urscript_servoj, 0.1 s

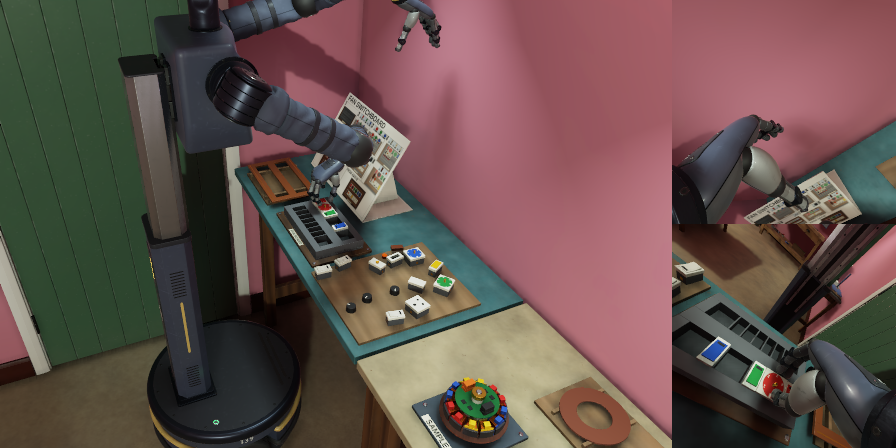R joints 58 3 -94 64 96 -89 -120, 379 17 880, 0 -1 -100, -100 -1 0, 24, tips 15 28 124, 23 67 125, 6 67 125, -10 40 66, -21 39 59. L joints 103 1 -69 68 60 -98 61, 607 -65 1372, 0 0 -100, -100 0 0, 96, tips 15 12 123, 21 -106 124, 4 -106 125, -13 -107 122, -28 -104 102. Torso joints 860. Base. Camera -242 -1384 1853, 35 74 -57, 91 -41 3
servoj([1.0078, 0.0567, -1.6418, 1.1083, 1.6683, -1.5585, -2.1003]) # right
rq_move(192) # right
set_thumb([0.015, 0.028, 0.124]) # right
set_index([0.023, 0.067, 0.125]) # right
set_middle([0.006, 0.067, 0.125]) # right
set_ring([-0.010, 0.040, 0.066]) # right
set_little([-0.021, 0.039, 0.059]) # right
servoj([1.7939, 0.0137, -1.2108, 1.1914, 1.0438, -1.7133, 1.0612]) # left
rq_move(0) # left
set_thumb([0.015, 0.012, 0.123]) # left
set_index([0.021, -0.106, 0.124]) # left
set_middle([0.004, -0.106, 0.125]) # left
set_ring([-0.013, -0.107, 0.122]) # left
set_little([-0.028, -0.104, 0.102]) # left
set_torso([0.860])
set_base([0.000, 0.000, 0.0000])

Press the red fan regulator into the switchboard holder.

servoj([1.0032, 0.0527, -1.6431, 1.0969, 1.6653, -1.5560, -2.1078]) # right
rq_move(182) # right
set_thumb([0.015, 0.026, 0.124]) # right
set_index([0.023, 0.069, 0.125]) # right
set_middle([0.006, 0.068, 0.125]) # right
set_little([-0.021, 0.039, 0.060]) # right
set_base([0.000, 0.000, 0.0005])
